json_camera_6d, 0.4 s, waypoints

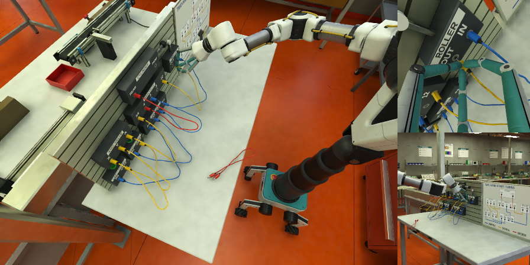R -96 -317 955, -65 17 74, 69 55 48, 5, tips 0 -10 199, 10 0 197, -7 1 196. Base. Camera 899, 2 -49 -87
{"arm": {"position": [-0.096, -0.317, 0.955], "rotation": [0.326, -0.820, 0.471, 0.687, 0.547, 0.478], "gripper": 0.005, "thumb": [0.000, -0.010, 0.199], "index": [0.010, 0.000, 0.197], "middle": [-0.007, 0.001, 0.196]}, "base": [0.000, 0.000, 0.000]}

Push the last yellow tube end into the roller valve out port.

{"arm": {"position": [-0.108, -0.322, 0.955], "rotation": [0.319, -0.820, 0.474, 0.697, 0.542, 0.469], "gripper": 0.009, "thumb": [0.000, -0.011, 0.199], "index": [-0.011, -0.005, 0.188], "middle": [0.012, -0.005, 0.187]}, "base": [0.000, 0.000, 0.000]}
